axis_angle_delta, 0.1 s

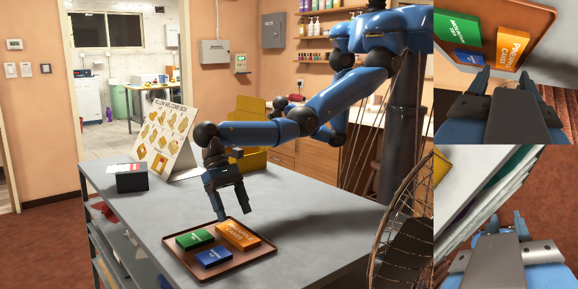R 444 -219 860, 41 0 -91, 1 -100 0, 34. L 583 610 912, -33 47 -82, -82 -57 0, 66. Base. Camera 589 1420 1316, 4 -96 -26, -100 -4 -3

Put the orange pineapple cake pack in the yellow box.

right position: 0.0 0.0 0.0
left position: -0.4 0.5 -2.5; rotation: -0.49 0.67 0.55 0.1
base: 0.0 0.0 0.0
